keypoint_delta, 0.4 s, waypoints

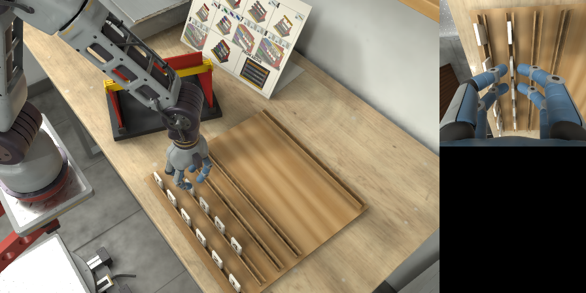R -75 811 511, -1 100 0, 82 1 57, 14, tips 18 -15 146, 18 15 146, -18 15 147, -18 -15 146. Base. Camera 900, 0 80 60, 100 0 0

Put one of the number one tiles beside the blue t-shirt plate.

R499536497504499504496499500t500500500i500499500m500500500r500500500 B500500500
